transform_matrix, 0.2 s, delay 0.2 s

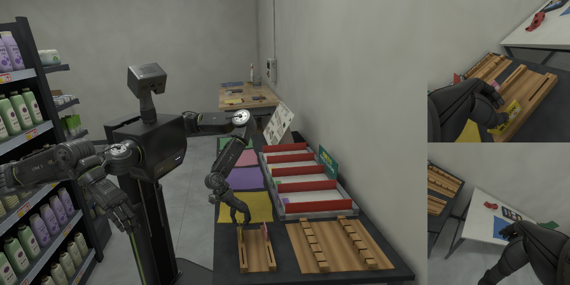R 359 -442 377, 0 0 -100, 100 0 0, 81, tips 13 -10 103, 18 89 104, 3 90 105, -11 90 102, -24 88 86. L 458 -15 83, 4 -13 -99, -95 -30 0, 15, tips 13 -26 104, 18 -53 105, 4 -53 105, -11 -54 102, -24 -56 92. Base. Camera 881 -773 782, -52 77 -37, 85 52 -10
right matrix: 0.000 1.000 -0.002 0.359 1.000 0.000 0.001 -0.442 0.001 -0.002 -1.000 0.377; gripper: 0.081; thumb: 0.013 -0.010 0.103; index: 0.018 0.089 0.104; middle: 0.003 0.090 0.105; ring: -0.011 0.090 0.102; little: -0.024 0.088 0.086
left matrix: 0.302 -0.953 0.040 0.458 -0.944 -0.304 -0.130 -0.015 0.136 0.002 -0.991 0.083; gripper: 0.015; thumb: 0.013 -0.026 0.104; index: 0.018 -0.053 0.105; middle: 0.004 -0.053 0.105; ring: -0.011 -0.054 0.102; little: -0.024 -0.056 0.092
base: 0.000 0.000 0.000

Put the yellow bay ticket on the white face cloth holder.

left matrix: 0.301 -0.953 0.040 0.458 -0.944 -0.304 -0.130 -0.016 0.136 0.002 -0.991 0.056; middle: 0.004 -0.054 0.105; ring: -0.011 -0.053 0.102; little: -0.023 -0.056 0.092
